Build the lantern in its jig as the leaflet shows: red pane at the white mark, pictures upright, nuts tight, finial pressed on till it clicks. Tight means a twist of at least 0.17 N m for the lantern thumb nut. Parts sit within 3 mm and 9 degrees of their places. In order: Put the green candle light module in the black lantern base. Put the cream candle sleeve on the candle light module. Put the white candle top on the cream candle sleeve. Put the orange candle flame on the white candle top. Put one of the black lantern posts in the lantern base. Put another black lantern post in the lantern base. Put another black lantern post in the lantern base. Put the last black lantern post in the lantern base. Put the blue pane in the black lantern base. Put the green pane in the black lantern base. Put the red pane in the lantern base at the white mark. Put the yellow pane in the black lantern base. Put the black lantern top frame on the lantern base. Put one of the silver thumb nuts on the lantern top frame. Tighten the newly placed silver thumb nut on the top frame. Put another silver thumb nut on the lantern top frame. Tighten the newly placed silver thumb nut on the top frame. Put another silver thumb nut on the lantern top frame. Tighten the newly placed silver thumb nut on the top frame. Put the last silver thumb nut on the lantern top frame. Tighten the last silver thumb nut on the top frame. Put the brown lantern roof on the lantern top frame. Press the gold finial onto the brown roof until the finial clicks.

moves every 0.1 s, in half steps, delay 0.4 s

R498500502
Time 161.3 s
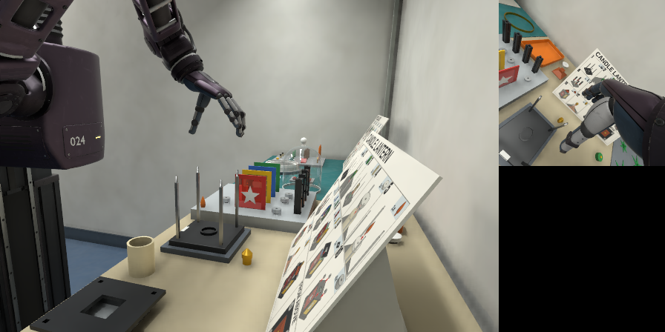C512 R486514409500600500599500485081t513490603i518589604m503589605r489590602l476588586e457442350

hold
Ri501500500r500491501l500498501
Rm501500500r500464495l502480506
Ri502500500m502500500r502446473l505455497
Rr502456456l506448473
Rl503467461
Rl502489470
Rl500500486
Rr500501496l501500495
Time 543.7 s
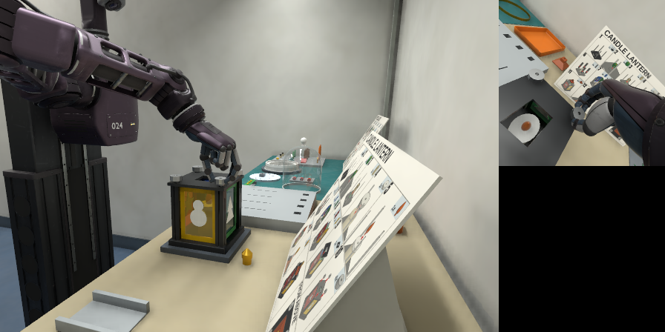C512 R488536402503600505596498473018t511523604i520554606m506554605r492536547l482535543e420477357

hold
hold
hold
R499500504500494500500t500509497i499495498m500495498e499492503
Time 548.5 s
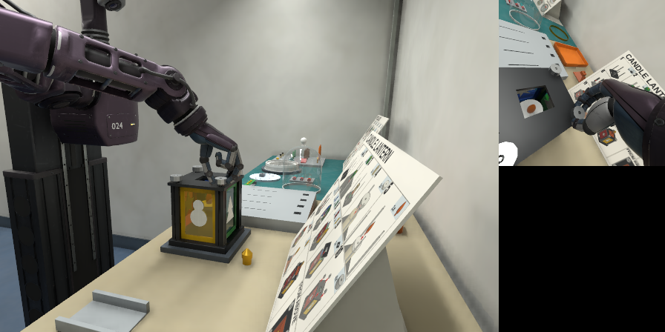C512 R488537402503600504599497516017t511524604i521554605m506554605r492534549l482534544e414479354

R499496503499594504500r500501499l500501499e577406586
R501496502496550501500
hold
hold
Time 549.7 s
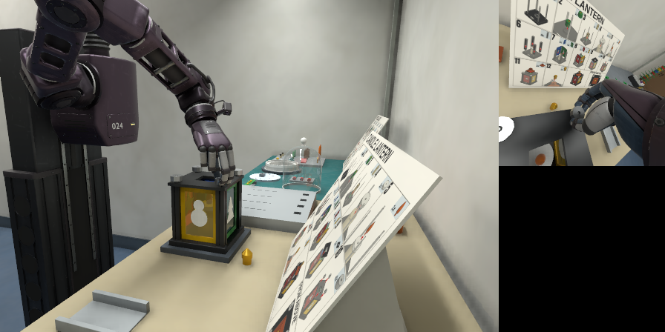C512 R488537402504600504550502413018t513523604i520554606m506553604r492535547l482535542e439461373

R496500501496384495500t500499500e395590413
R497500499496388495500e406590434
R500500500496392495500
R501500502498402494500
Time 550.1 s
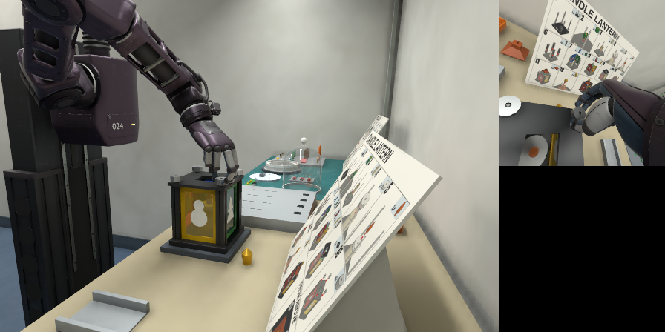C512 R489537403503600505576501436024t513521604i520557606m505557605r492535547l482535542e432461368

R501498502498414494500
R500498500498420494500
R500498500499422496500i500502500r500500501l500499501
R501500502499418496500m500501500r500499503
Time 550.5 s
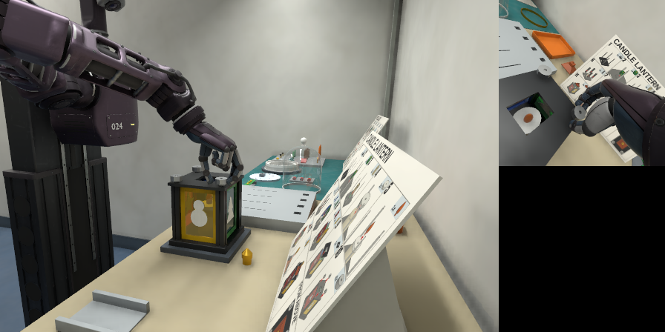C512 R488537402502600504600498508026t513519604i520558606m505558605r492535547l482535542e415475356

R501500502499414496500
R499500504496402495500r500500503l500500501
R499500504496390495500r500500503l501499504
R499500504496384495500r500500503e578516531
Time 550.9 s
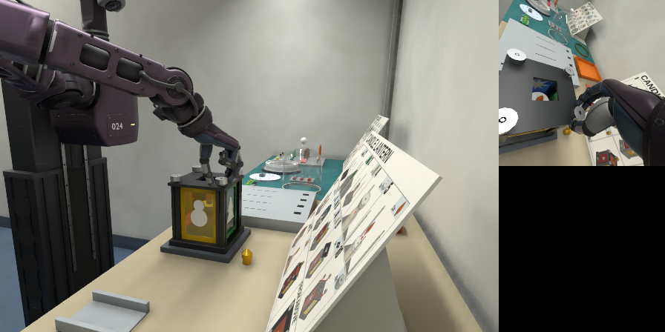C512 R488537402503600504579495561026t513519604i520558606m505558605r492535547l482535543e413476355

R501498504498392494500i499499499r500500504l500499502
R499498504499432496500r500500502l500500501
R499500503497472499500r500500502l500500501
hold
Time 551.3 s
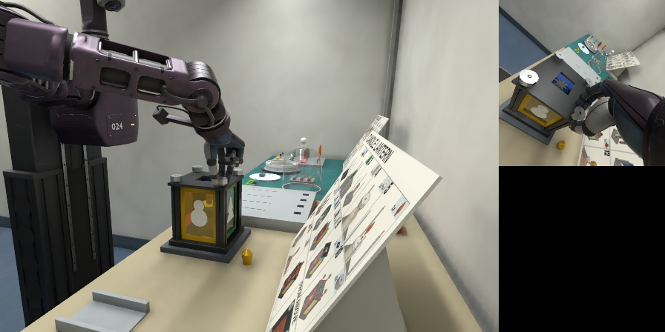C512 R488537402503600504525495597027t513519604i520560606m505559605r492534551l482534545e422483357

Rl500500501
Rl500500501
Rl500500501
R497500499l500500501
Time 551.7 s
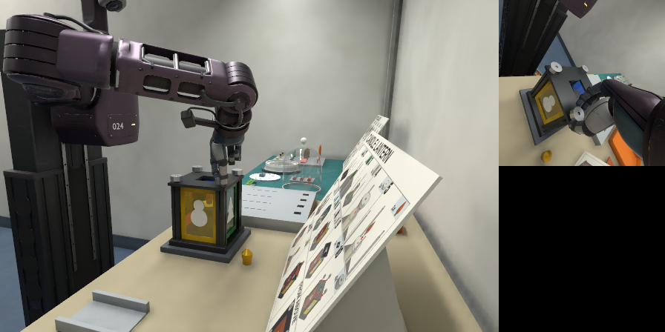C512 R489537403504600505475496597027t513519604i520559605m505559605r492534554l482533547e433485362

hold
hold
Rl501499501
R501498502
hold
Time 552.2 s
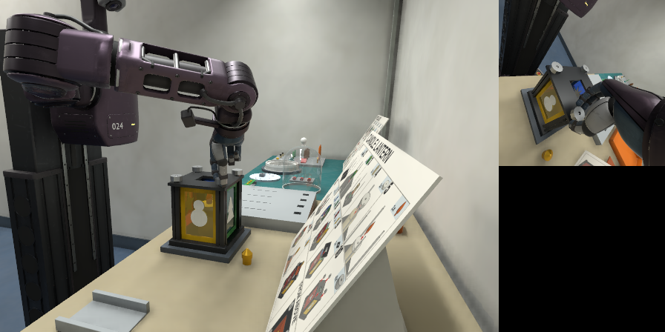C512 R489537402504600505475496597027t513519604i519559605m505559605r492534555l482533549e433485362

hold
Rt500505500i500496500m500496500
hold
Rm500496500
Rt499504500i500501500m500501500
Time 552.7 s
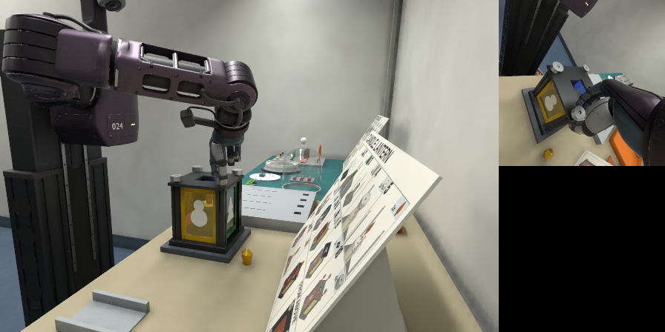C512 R489537402504600505475496597027t513519604i519559605m505559605r492534555l482532550e433485362

Rt500504499i500499500m500498499
Rt500509497i500496499m500495498r500500498l500501498
Rt501514495i499492498m499491497l500500498
Rt501513496r500500497
R499500503500510500500i499492498l501500498
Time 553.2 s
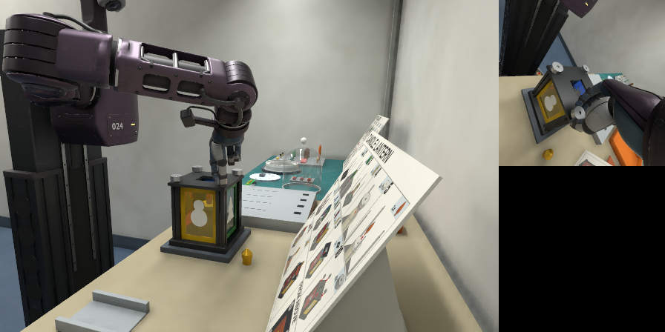C512 R489537402504600505475497597021t513523605i520556605m505557605r492534555l482532550e433485362

R499500503501548502500i499493498r500500498e459494480
R498498501503590503500r500500498l501500498
R498498501504614505500r500500498l500500498e416484465
R500498500504616505500
R501500502504604505500r500500498l500500498
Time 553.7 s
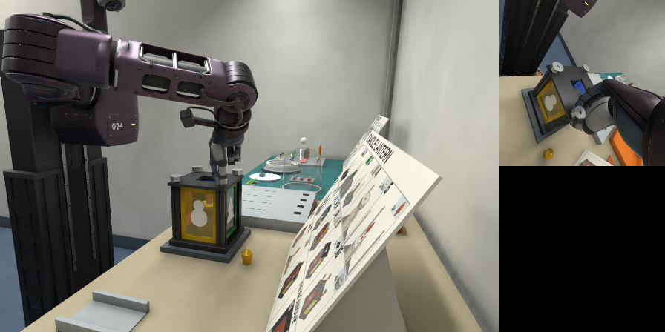C512 R489537402504600505477496597018t513525604i520555605m505556605r492534553l482533548e432485361

R499500503505592503500e458466493
R499500503505584503500
R499500504503578503500r500501498l500501499e482488498
R499500504503576503500e490514495
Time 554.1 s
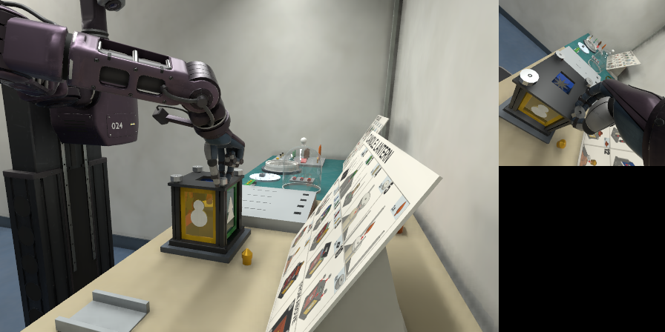C512 R488537401503600503544496590018t512525604i520555605m504556605r492534550l483533545e419482356

R501500502503582503500e501526496
R501498502503594503500
R501498502504606505500t503513496r499501499l500501500
R501498502504616505500e575486528
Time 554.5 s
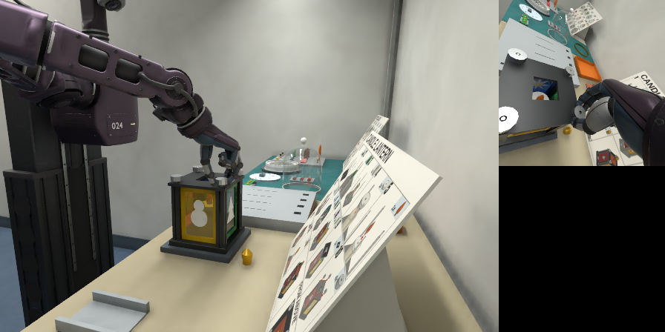C512 R488537402503600504587495550018t512525604i520555605m504555605r492534549l482533544e413476355

R501500502504620505500e597452550
R501500502504620505500e605416574
R501498502502612506500e596400592
R500498500499574504500e562428570
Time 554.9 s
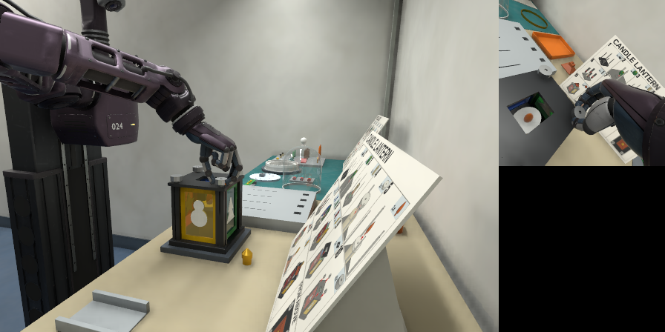C512 R488537402503600505599498490018t512525604i520555605m504555605r492535547l482534543e416479355

R500498500499532503500
R497498499
hold
hold
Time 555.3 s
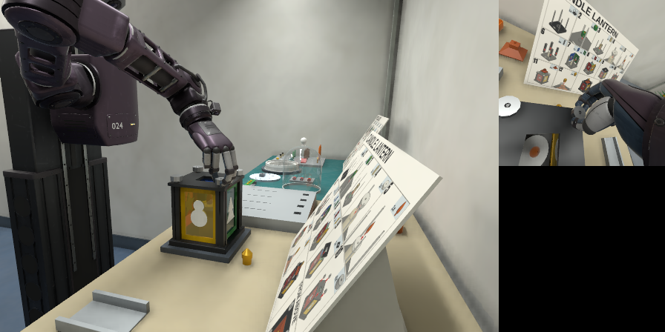C512 R489537402504600506562502421018t513525604i520555605m504555605r491535547l482535543e436466368

R499498503498494501500t500507498i499497499m500498499e499494503
R499498503498482501500t499500500i500499500m500501500e489488497
R498498501499448498500t500498500i500502500m500502500
R499500503499410496500t500498500i500503500m500503500
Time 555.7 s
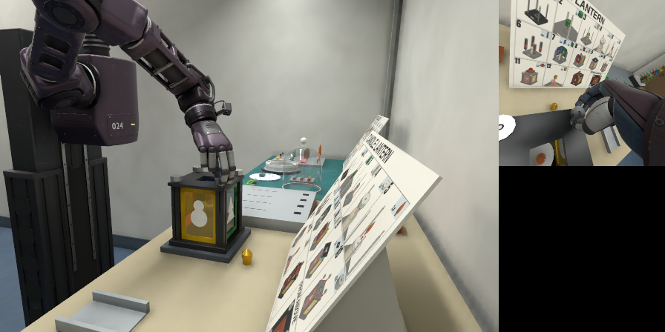C512 R489537402504600505550502413018t513524604i520555605m504554604r491535547l482535543e439462372

R497500503496388495500e406560420
R497500503496384495500i500501500m500501500e400584422
R500500500496388495500t500499500r500500501l500500501e408580438
R500500500496390495500
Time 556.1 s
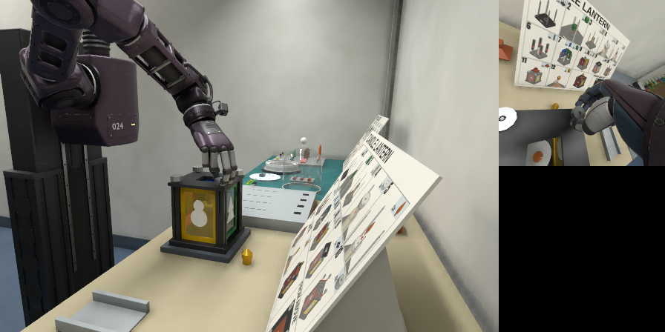C512 R489537402503600504562501422021t513522604i520556605m504556605r491535547l482535543e436461371

R500498500498400494500r500500502
R501496502500412494500t499499500m501501500r500500503l500500502
R503496501498422494500r500500502e492520494
R503498501498420494500i500501500
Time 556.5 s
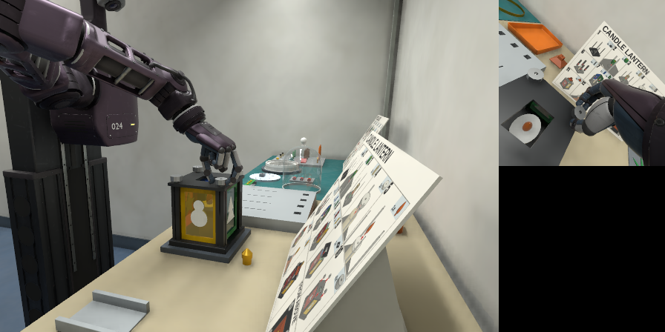C512 R488537402502600504599498488024t513521604i520558605m504558605r491535547l482535543e418474357

R500502500498416494500r500500502l500500501
R501500502498408494500l501498503
R499498504496398495500
R499498504496386495500r500500502
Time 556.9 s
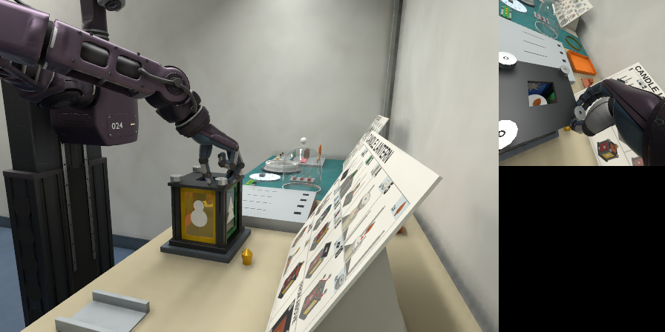C512 R488537402503600504587496549025t513520604i520558605m505558605r491535550l481535545e413476355

R499500504496382495500l500500501e583514533
R499500504496396495500r500500502l500500502
R499498504497436497500e549494526
hold
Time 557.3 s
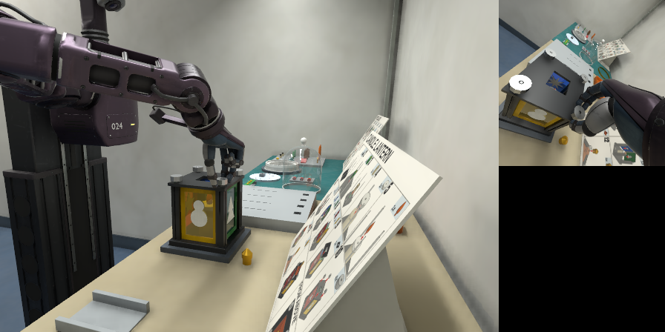C512 R488537401503600504542495591026t513520604i520559605m505559605r491535552l482533548e419483355

R498498501498496501500r500499501
hold
hold
R500500500t500502500i500499500m500499500
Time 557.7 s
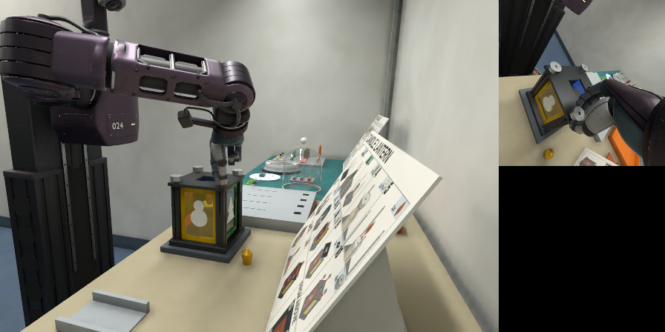C512 R489537402504600505476496597026t513520604i520559605m505559605r491535554l482533550e432485361

Rt500504500i500496500m500496500
Rt500504500
R498500501500508500500t500504500i500496500m500496500
R498500501501546502500t500501500i500499500m500501500
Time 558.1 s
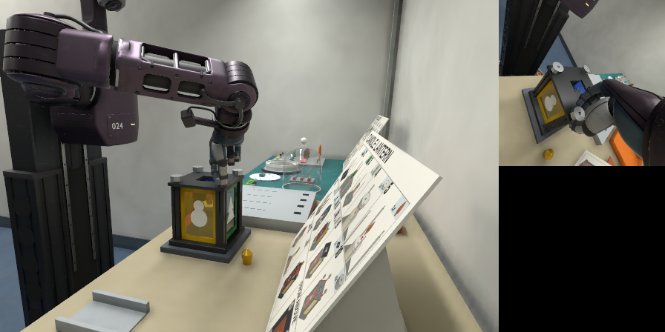C512 R489537402504600505474496597026t513520604i520559605m505559605r491534555l482533550e433485362

R498500501503588503500t501507498i500498499m500498499r500500499l501500499e434494467
R498500501504612505500t502512496i499495498m500495498r500500497l501500498
R499498503504616505500t502513496i499493498m500493497
R499498503503606503500i499492498m500492497l501500498e435470482
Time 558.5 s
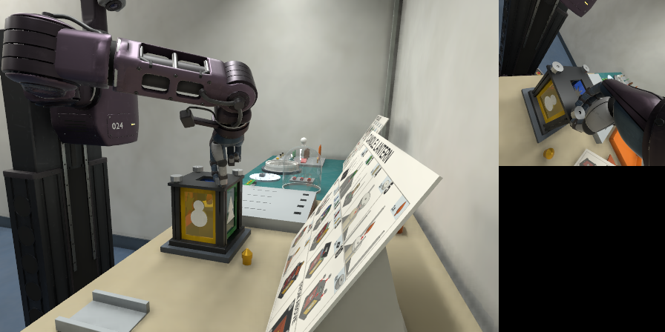C512 R489537401504600504478496598021t512523605i520556605m505556605r491534555l482533550e433485361

R501498502505592503500r500500498l501500498
R501498502505582503500r500500498
R499498503503580503500m499493498r500500498l500500498
R499498503503578503500
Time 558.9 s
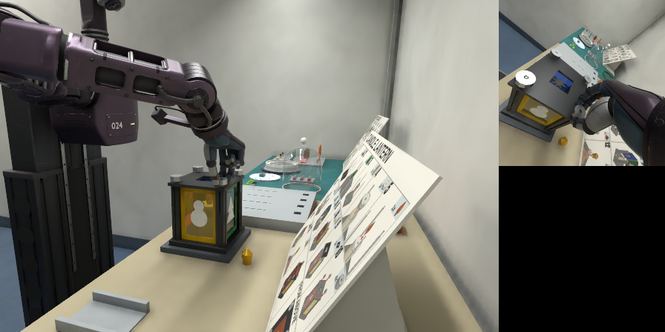C512 R488537401503600503551496586018t513526604i520556605m506556604r492534553l482533548e419483356

R501498502503578503500r500500498l500500498
R501498502503588503500
R501498502503602503500
R503496501503612503500i498493498r500501498l500501499
